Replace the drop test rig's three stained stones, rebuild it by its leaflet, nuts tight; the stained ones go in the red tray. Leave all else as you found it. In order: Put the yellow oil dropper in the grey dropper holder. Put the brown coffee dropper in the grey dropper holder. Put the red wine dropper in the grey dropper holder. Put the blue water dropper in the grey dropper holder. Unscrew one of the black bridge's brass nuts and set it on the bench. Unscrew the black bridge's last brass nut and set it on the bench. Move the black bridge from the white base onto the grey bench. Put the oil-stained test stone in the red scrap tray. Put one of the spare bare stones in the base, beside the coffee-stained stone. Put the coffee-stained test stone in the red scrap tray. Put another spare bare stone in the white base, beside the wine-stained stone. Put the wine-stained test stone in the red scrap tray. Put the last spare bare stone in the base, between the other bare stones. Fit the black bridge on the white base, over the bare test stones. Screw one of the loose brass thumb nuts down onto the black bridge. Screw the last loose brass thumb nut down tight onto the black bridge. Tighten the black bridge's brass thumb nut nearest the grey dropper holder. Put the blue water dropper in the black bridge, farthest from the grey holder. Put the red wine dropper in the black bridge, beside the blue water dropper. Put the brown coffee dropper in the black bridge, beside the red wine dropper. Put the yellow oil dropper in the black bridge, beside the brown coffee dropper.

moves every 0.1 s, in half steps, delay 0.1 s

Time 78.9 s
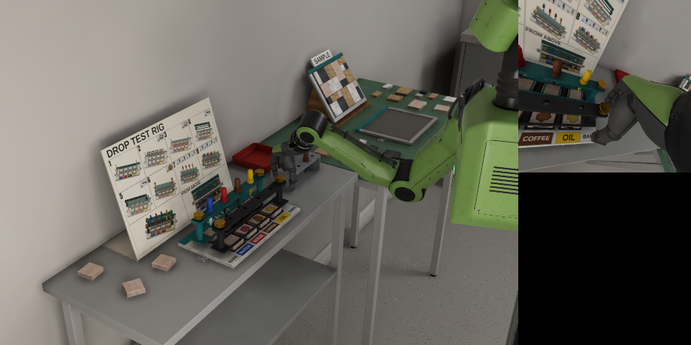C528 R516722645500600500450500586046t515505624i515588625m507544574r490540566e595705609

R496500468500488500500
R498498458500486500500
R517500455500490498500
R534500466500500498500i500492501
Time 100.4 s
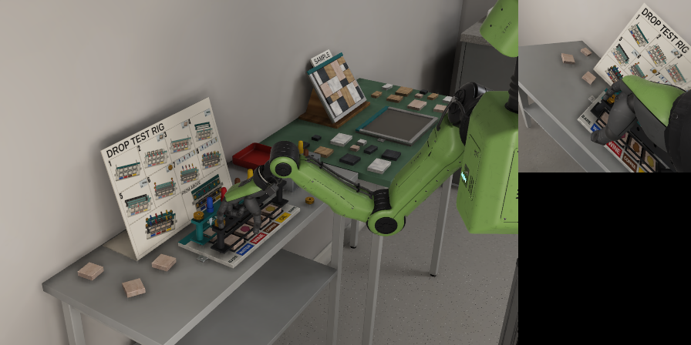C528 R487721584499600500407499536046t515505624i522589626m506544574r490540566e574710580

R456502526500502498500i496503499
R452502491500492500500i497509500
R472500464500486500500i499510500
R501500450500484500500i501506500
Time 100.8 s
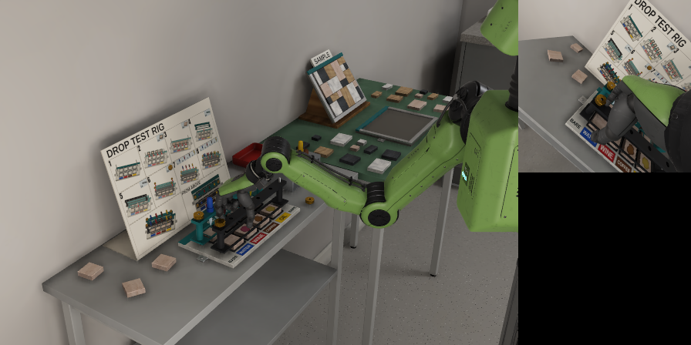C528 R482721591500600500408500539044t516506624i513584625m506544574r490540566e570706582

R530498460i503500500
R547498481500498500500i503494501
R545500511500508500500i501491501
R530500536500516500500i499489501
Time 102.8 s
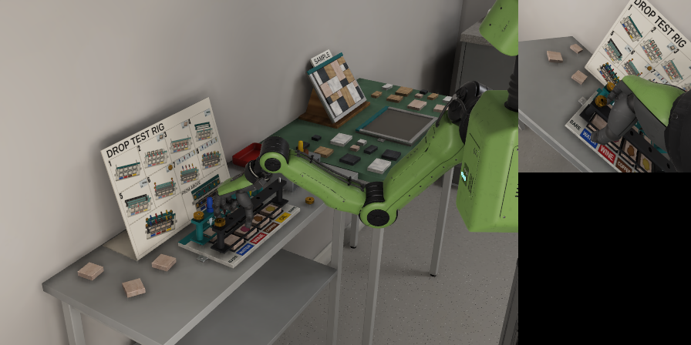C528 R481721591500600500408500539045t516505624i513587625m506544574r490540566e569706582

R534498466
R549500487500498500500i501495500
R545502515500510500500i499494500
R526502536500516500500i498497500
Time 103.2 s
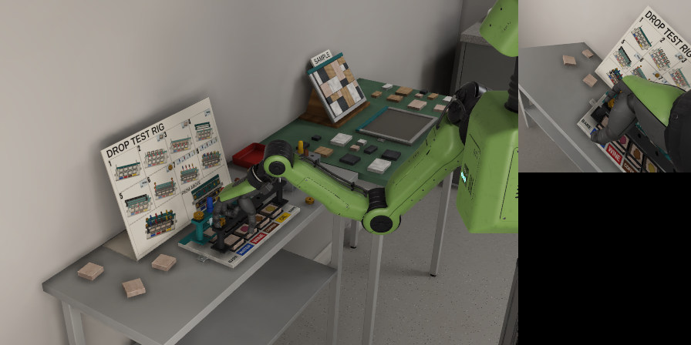C528 R485721583500600500405500532046t516505624i516588625m506544574r490540566e572709578

R496500542500516498500
R472502532500510498500i500502500
R457500510500500500500i500503500
R457500487500490500500i501504500
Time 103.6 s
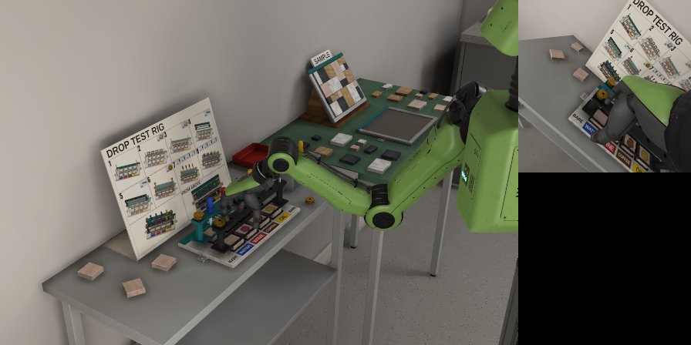C528 R486721591500600500409500541044t516505624i514585625m506544574r490540566e572708583

R478498465500484500500
R507498456500484500500
R534500466i501498500
R547500487500500500500i500496500
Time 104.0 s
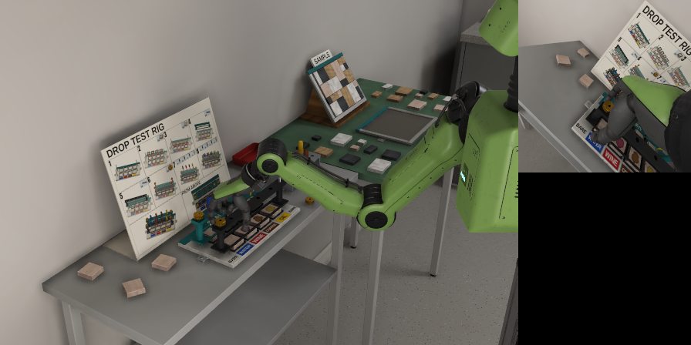C528 R481721586500600500406500534048t516505624i515592625m506544574r490540566e569706579

R543502515500510500500i499495500
R526502536500516500500
R496500542500514500500
R470500534500510498500i499502500
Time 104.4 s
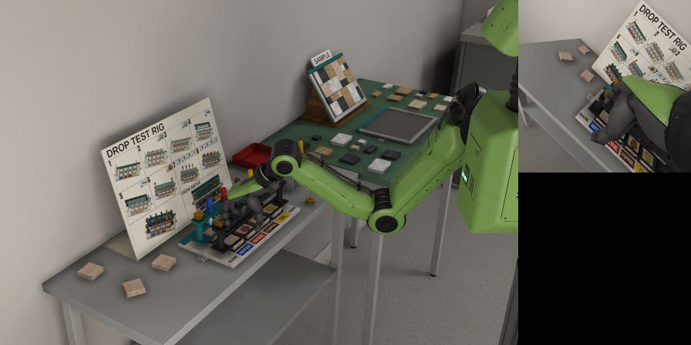C528 R488721587500600500407500538044t515505624i516585625m506544574r490540566e575709581

R455500511500500500500
R450500491500492500500i500504500
R450502491
R454500503
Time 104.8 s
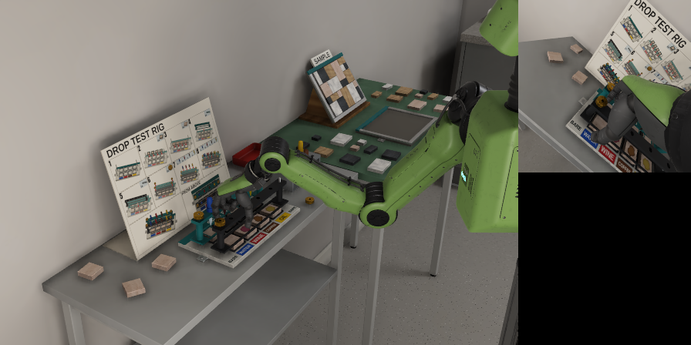C528 R481721590500600500408500539046t516505624i514589625m506544574r490540566e569706582

R469500508
Ri500499500
hold
R502500500
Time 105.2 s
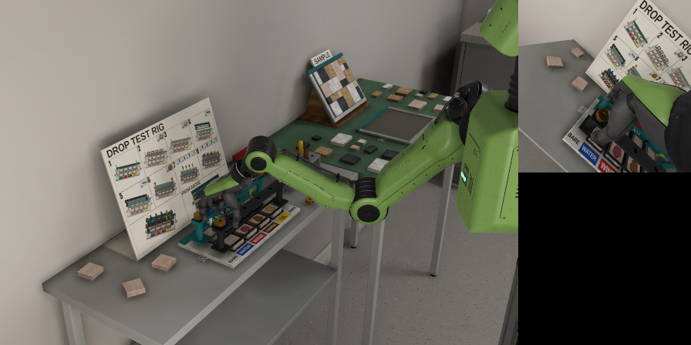C528 R474721591501600500407501538046t516505624i515589625m506544574r490540566e564702581

Rt499505500i500495500
Rt499506500i500494500
Ri500494500
Rt500505500i500495500
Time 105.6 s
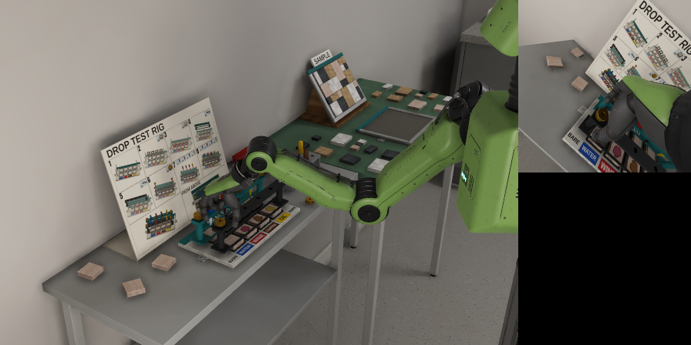C528 R474721591500600500407500538040t515509624i515584625m506544574r490540566e564703581

Ri500495500
Rt500503500i500495500
Rt500503500i500495500
Rt500504500i500495500
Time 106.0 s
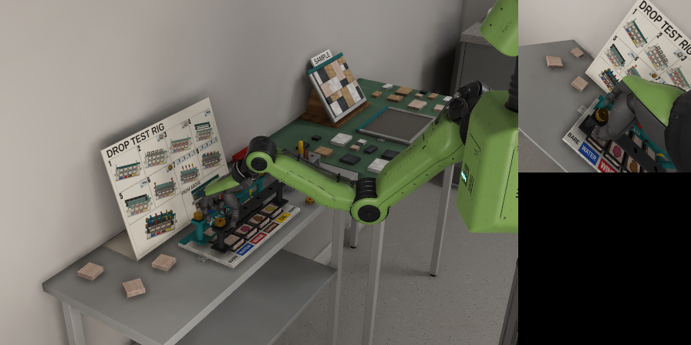C528 R474721591500600500407500538032t515514624i515578625m506544574r490540566e564703581

Rt500504500i500495500
Rt500504500i500495500
Rt500504500i500495500
Rt500504500i500495500
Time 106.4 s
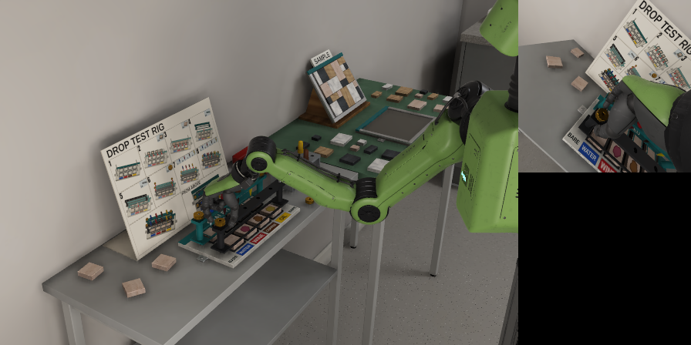C528 R474721591500600500407500538025t515518624i515572625m506544574r490540566e564703581

Rt500504500i500495500
Rt500504500i500495500
Rt500504500i500495500
Rt500504500i500499500
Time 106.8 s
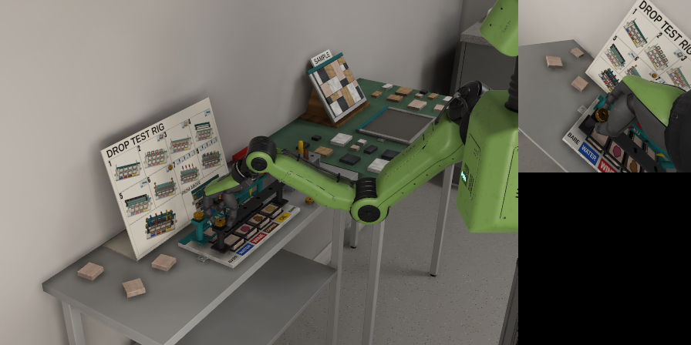C528 R474721591500600500407500538017t515523624i515567626m506544574r490540566e564703581

Rt500504500
Rt500504500i500501499
Rt500504500
Rt500502499i500495499m500500499
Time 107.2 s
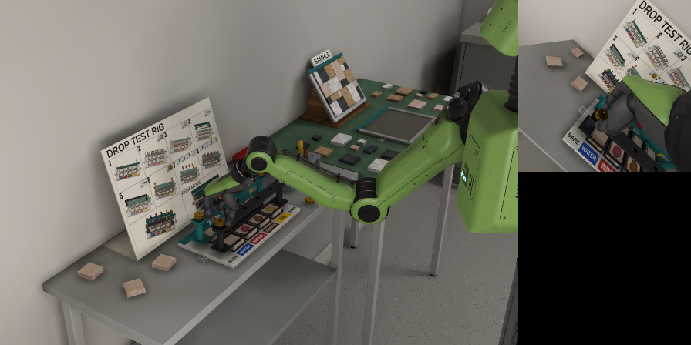C528 R474721591500600500407500538013t515527624i515567625m506544574r490540566e564703581

Rt500505498i501490498m500500497r500501498
Rt501509497i502486497r500500497
Rt501510498i502488497m500500497r500500497
Rm500500497r500500497
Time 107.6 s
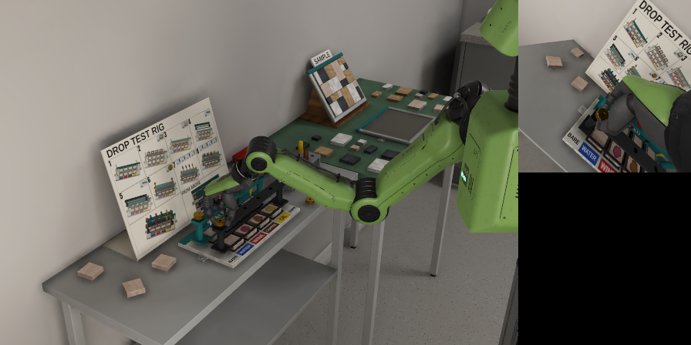C528 R474721591500600500407500538011t515528624i515565625m506544572r490541564e564703581

Rm500500497r500500497
Rm500500497r500500497
Rm500500497r500501497
R500498498
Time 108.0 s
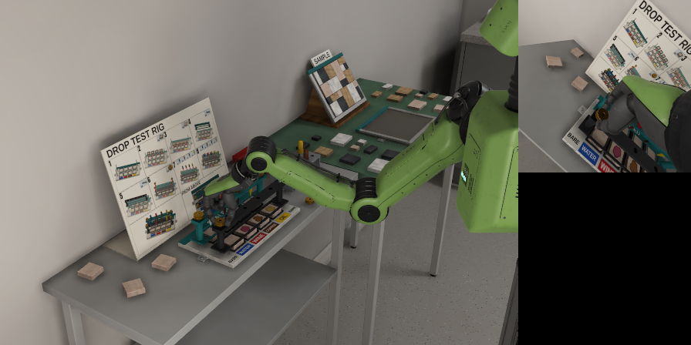C528 R474721591500600500407500538011t515528624i516565625m506544568r490540560e564703581

R500492498m500500497r500501498
R500484498
R502480500m500500497r500501498
R500480500
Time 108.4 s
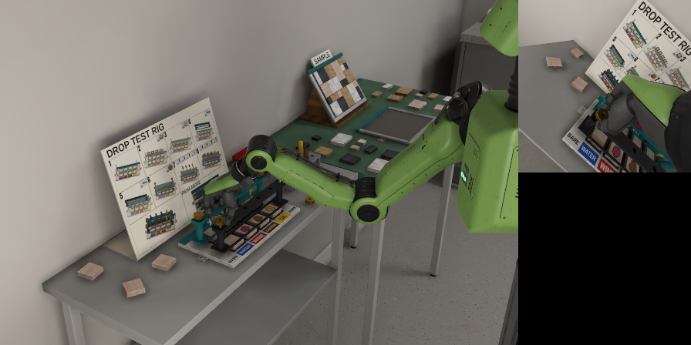C528 R474720591500600500407500538011t515528624i516565625m506544565r490542557e564702581

R500486500
hold
hold
hold
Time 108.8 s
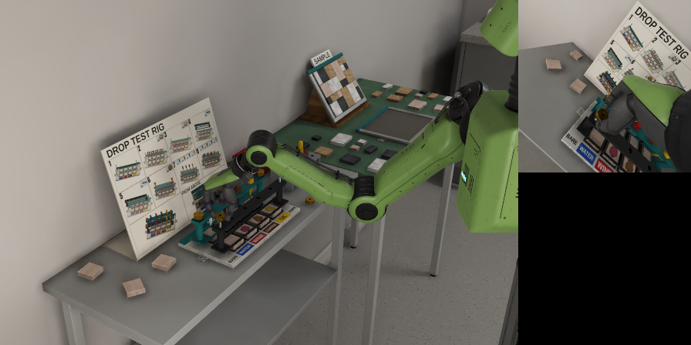C528 R474717591500600500408500538011t515528624i516564625m506544563r490542556e563701581

R501494482500494500500
R500496464500488500500
R499522444500480500500
R500556434500476500500
R500576428500474500500
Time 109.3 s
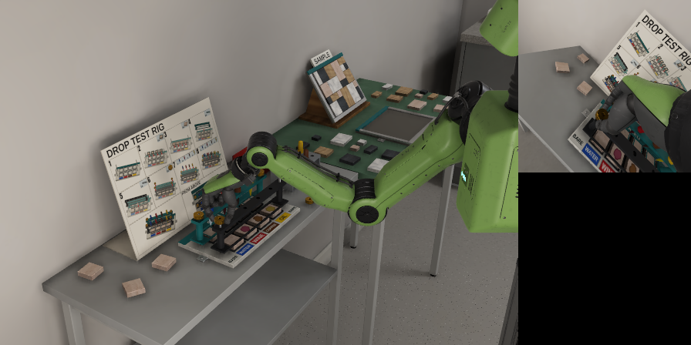C528 R474718585500600500405500531011t515528624i516564625m506544563r490542556e563703578

R500578432500476500500
R501582448500482500500
R500584466500488500500
R501570482
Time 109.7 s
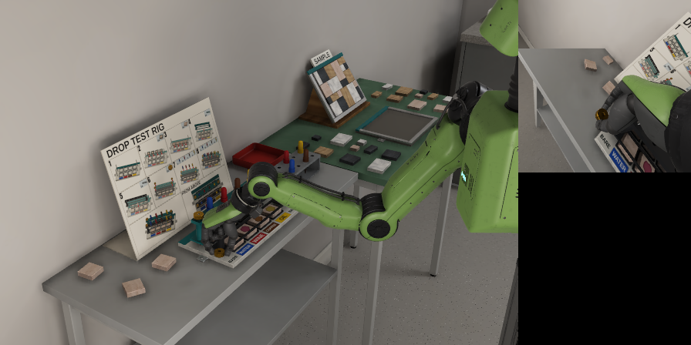C528 R474734572500600500401500515011t515528624i516564625m506544563r490542556e568707569

R500550492500498502500t502511497i501490497m500501500r500501500
R500526498
hold
R500498500500500500500
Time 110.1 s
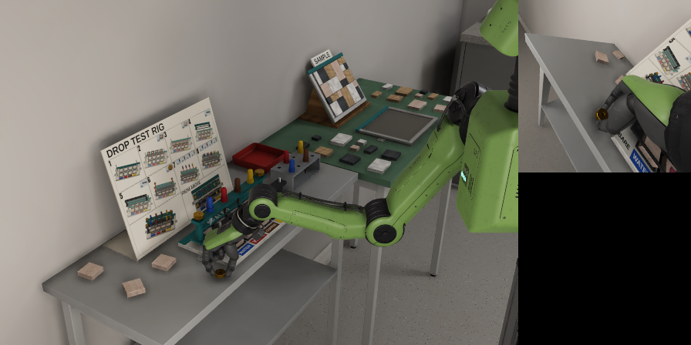C528 R474745570500600500401500512012t516528624i515564625m506545563r490543556e571709568

hold
Rt500508498i501492498
Rt500503499i500497499
Rt500499500i500501500
Rt500498500i500502500
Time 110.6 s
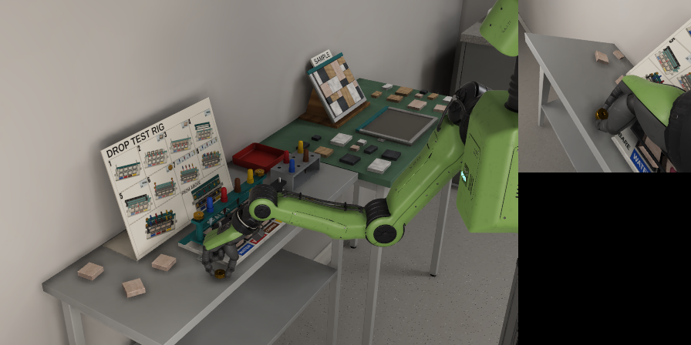C528 R474745570500600500401500512013t516528624i515565625m506545563r490543556e571709568

Rt500497500i500503500
Rt500496500i500504500
Rt500495500i500505500m500499505r500498504
Ri500504500m500499506r500499505
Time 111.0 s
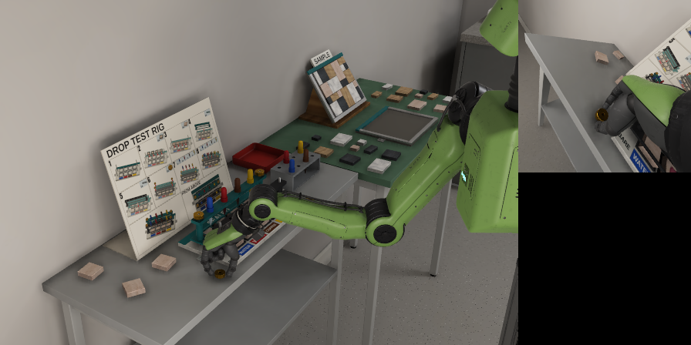C528 R474745570500600500401500512019t516524624i515570625m506545563r490543556e571709568

Rt499497500m500500506r500499505
Rm500500506r500499505
Rm500499505r500499504
Rr500499503
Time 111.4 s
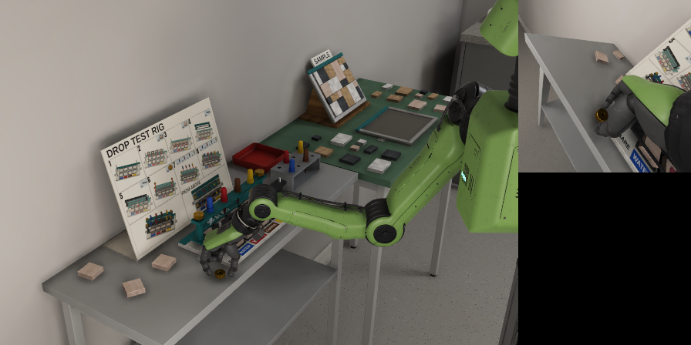C528 R474745570500600500401500512023t515520624i515573625m506544572r490541563e571709568

Rr500499502
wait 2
R500482500
R500464500
R500468500
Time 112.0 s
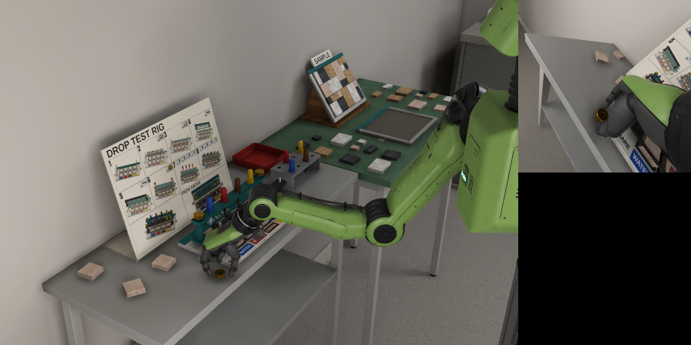C528 R474744570500600500401500512023t515520624i515573625m506543574r490540566e570709568

hold
hold
hold
Rt500499501i500502501m500500502
Rt500492502i501510502m499501512
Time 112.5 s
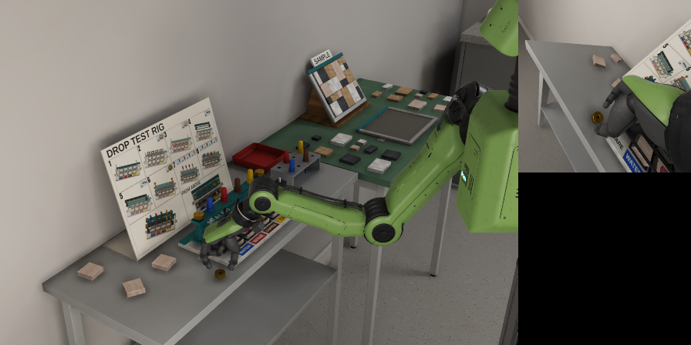C528 R474740570500600500401500512023t515520624i515573625m506543574r490540566e570709568

Rt500481501i503520501m498513533
Rt500474499i507525499m498541546
Rt500477497i505520498m500554536
Ri505512497m502544515
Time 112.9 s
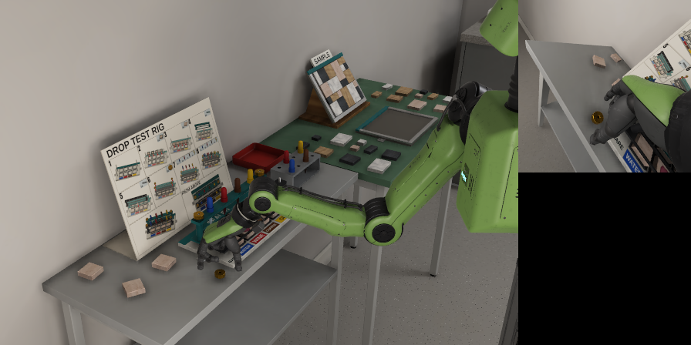C528 R474740570500600500401500512072t515497625i520599626m504569619r490540566e570709568

Rm502526502
Ri502503499m501511499
hold
hold
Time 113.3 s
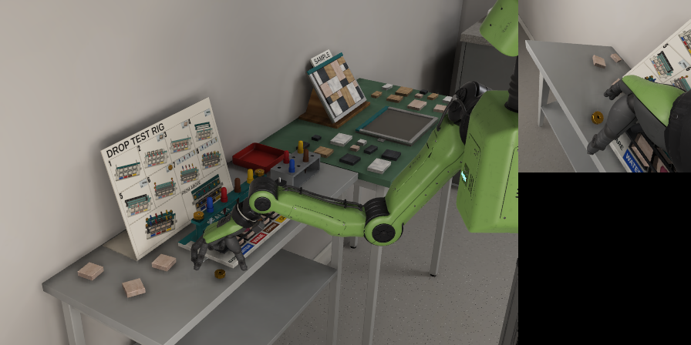C528 R474740570500600500401500512096t515488623i523604625m506606625r490540566e570709568

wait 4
R503468514500506500500t500508501i500497500m500497500
R506434530500512500500t500516501i500489500m500488500
R511412549500520500500t500515501i500490500m500488500
R515414557500524500500t500513500i500493499m500488500
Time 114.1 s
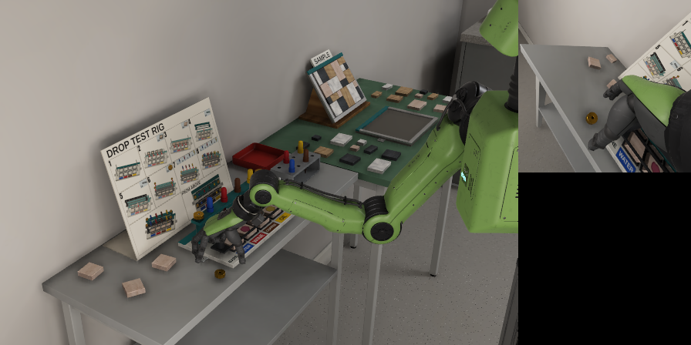C528 R475734573500600500401500516088t515497624i523598627m506601625r490540566e569708570

R515420555500522500500t500513500i500491499m500488500
R511434547500520500500t500514500i500489500m500488500
R506460528t500506500i500489500m500488500
R503486510500504498500t500503500i500490500m500493500
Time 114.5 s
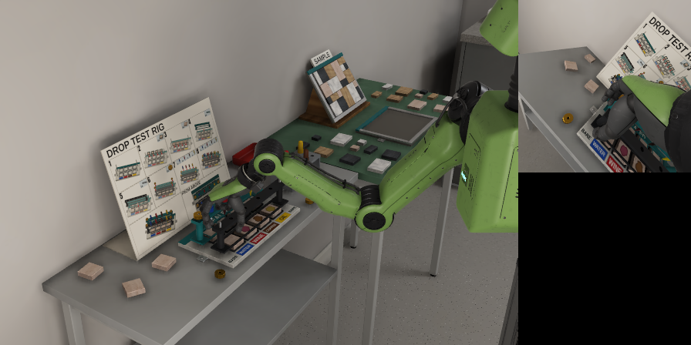C528 R478718583499600500405499531055t515514624i523585625m506584625r490540566e566705577

Rt500502500i500495500m500495500
R500500500i500496500m500496500
Rm500498500
Rt500507499i500496499m500496499r500501498 B498500498
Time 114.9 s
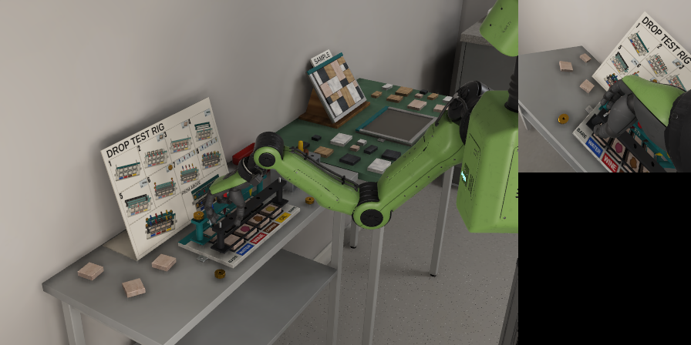C528 R478716585500600500405500532043t515518624i523576625m506576625r490540566e565704578

Rt500502500i500499500m500499500r500501500 B489500488
Rt500499500i500501500r500500501 B475501471
R508496502 B464501458
Rm500501500 B464501459
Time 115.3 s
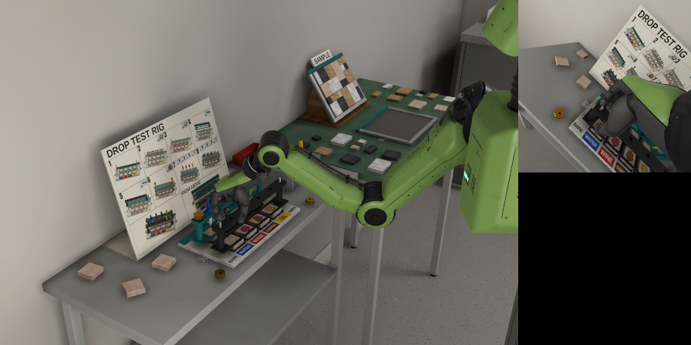C528 R484717590501600500407501536038t515521624i523574625m506574625r490541566e572704580

B475501473
R492504498500500500500
R484508497
hold
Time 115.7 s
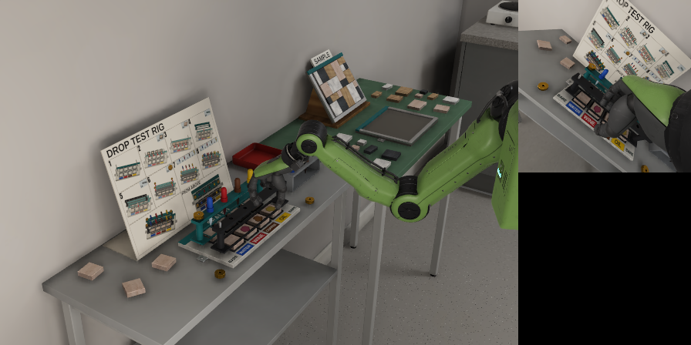C528 R504715602499600500410499544040t515519624i523574625m506574625r490540566e588704584

hold
hold
hold
hold
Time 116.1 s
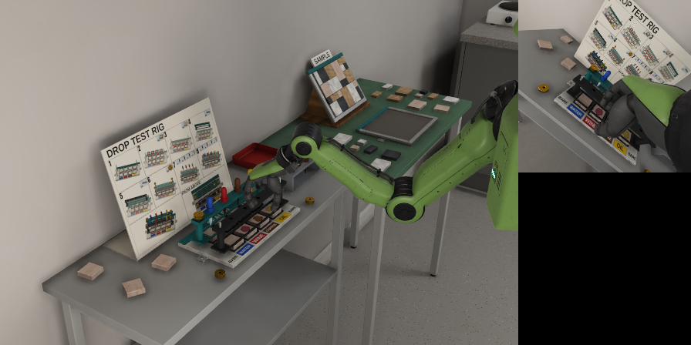C528 R502716601500600500410500543041t515519624i523575625m506575625r490540566e587704584

hold
hold
hold
R491498525500508500500
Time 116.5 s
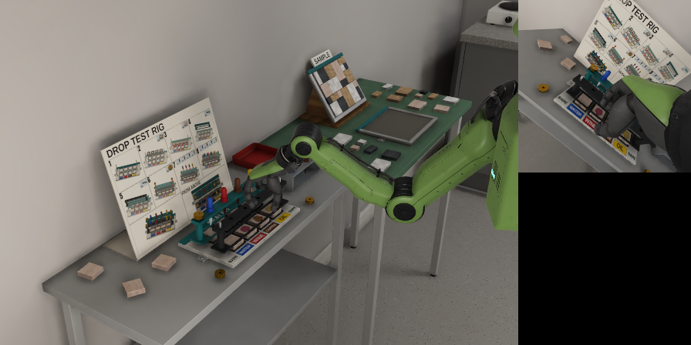C528 R501716601500600500410500544041t515519624i523575625m506575625r490540566e587704584

R479500553500514500500
R470502574500520500500
R469506578500520500500
R474520565500514502500
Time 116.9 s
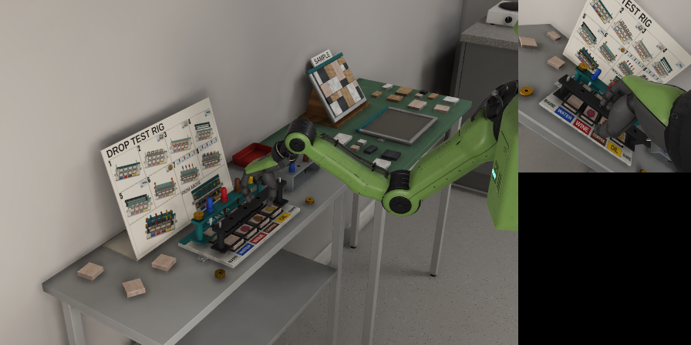C528 R498716610500600500414500551041t515519624i523575625m506575625r490540566e585700589

R483536543500508502500
R493546522
R497540510
R500526502
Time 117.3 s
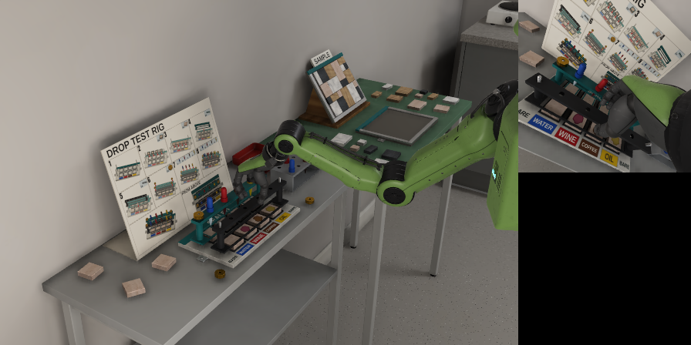C528 R494722620500600500418500557041t515519624i523575625m506575625r490540566e583697592

hold
hold
hold
Rt500504500i500496500m500496500
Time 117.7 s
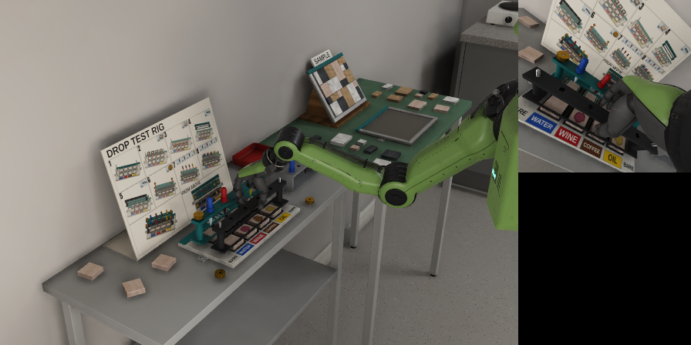C528 R494726620500600500418500557041t515519624i523575625m506575625r490540566e584698592

Rt500505500m500495500
Ri500496500m500495500
Rt500504500i500496500m500495500
Rt500504500i500496500m500495500
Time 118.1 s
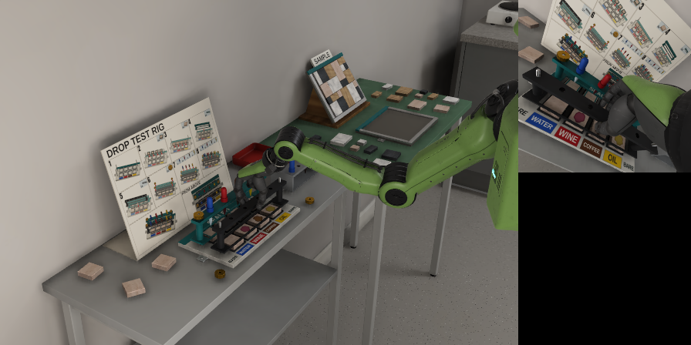C528 R494726620500600500418500557031t515524624i523570625m506569625r490540566e584698592

Rt500504500i500496500m500495500
Rt500501500i500496500m501500500
Rt500499500i500498500m500501500
Rt501507498i500498499m500496498r500500499
Rt501516496i499494498m499491497r500500497
Rt502521494i499491497m499489496
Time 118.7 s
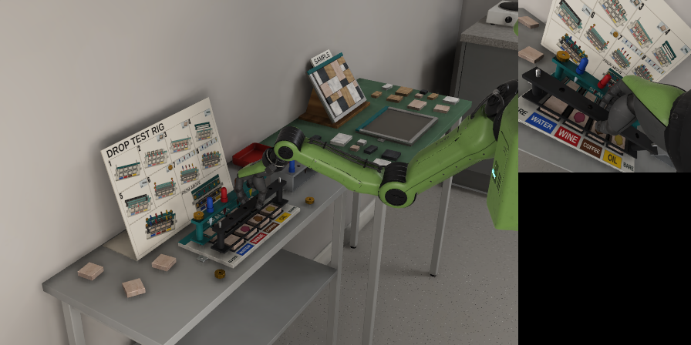C528 R494726620500600500418500557026t515526624i523566625m506567625r490540566e584698592

Rr500500497
Rr500500497
Rr500500497
Rr500500497
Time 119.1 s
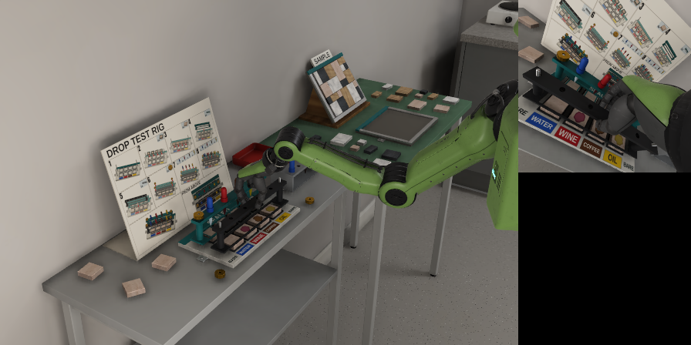C528 R494726620500600500418500557023t515528624i523566625m506565625r490540562e584698592

R500496500
R500478500r500501497
R500458500
R500444500500502500500
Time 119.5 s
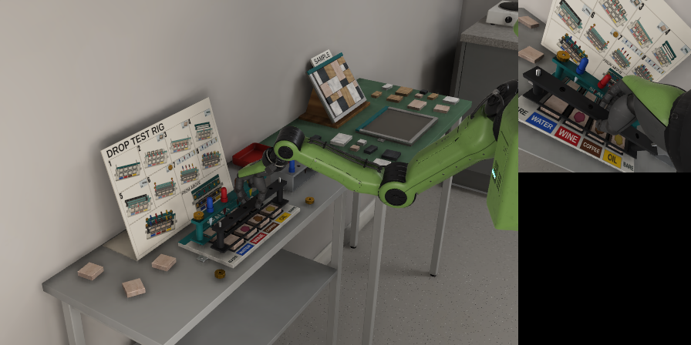C528 R494725620500600500418500557023t515528624i523566625m506565625r490541558e584698592

R502440500r500501499
R500442500
R500444500
R500444500500502500500r500501499
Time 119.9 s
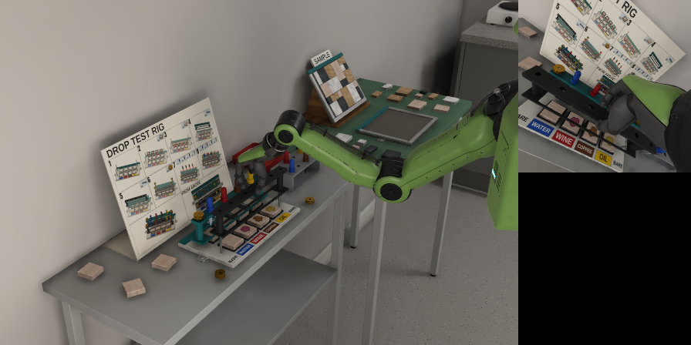C528 R494713620500600500419500558023t515528624i523565625m506566625r490542557e581695593

R504444498
R522450493500504500500
R543460490500506500500
R557482487500508500500
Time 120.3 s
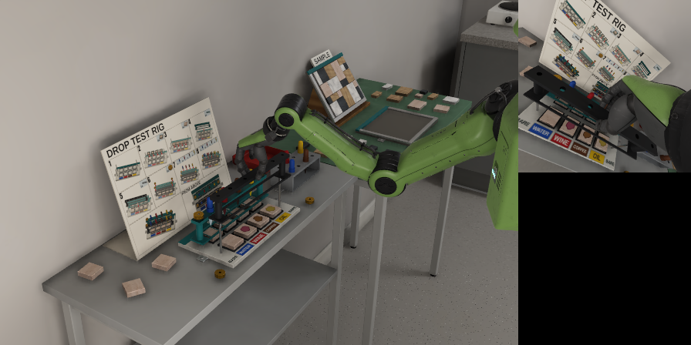C528 R495703620500600500419500559023t515528624i523566625m506565625r490543556e578692595

R559500487500508500500
R539508490
hold
R500500498
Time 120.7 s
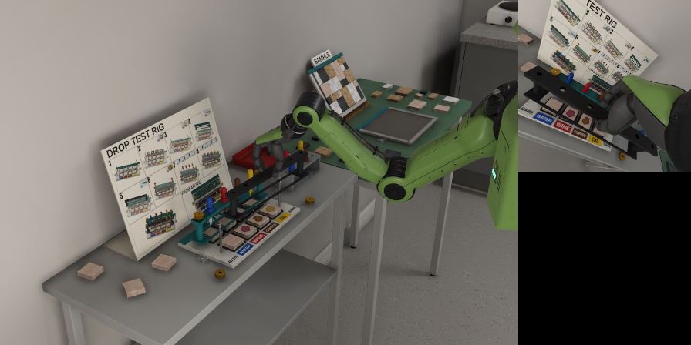C528 R506701617499600500422499563023t515528624i523566625m506565625r490543556e584697596

Rt500519494m500491497
B500500501
B503500508
B508500522
